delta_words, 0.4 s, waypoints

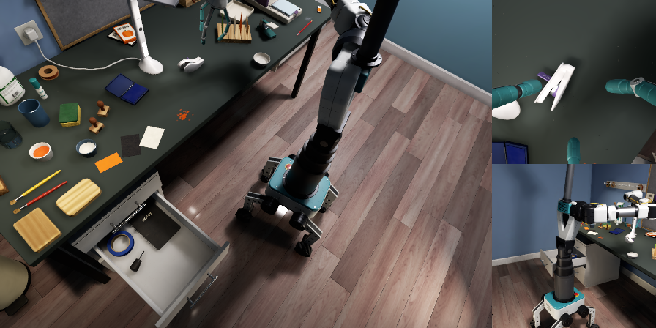R -77 795 1104, -21 98 -4, 64 11 -76, 85, tips 0 -49 200, 42 24 200, -42 24 200. Base. Camera 1719, 9 85 51, 99 -11 0

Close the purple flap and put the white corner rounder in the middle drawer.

R left 51 down 124 near 7 tipnear 4 ccw 1 tipright 3 open 1t500500500i500500500m500500500 B500500500
